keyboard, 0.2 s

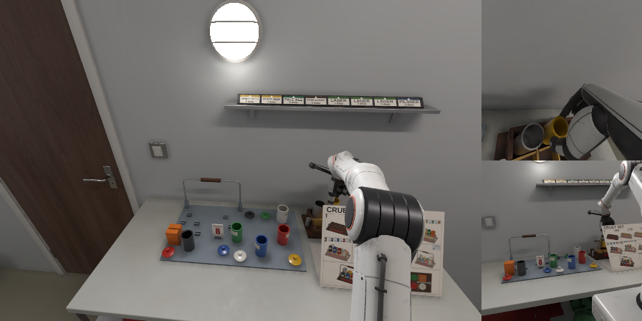R 440 639 756, 0 100 0, 67 0 75, 28, tips 21 33 177, 22 99 178, 9 64 89, -14 61 80, -31 59 72. Base. Camera 785, 0 49 87, 100 0 0

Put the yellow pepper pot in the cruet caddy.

> d1 f8 s1 x15
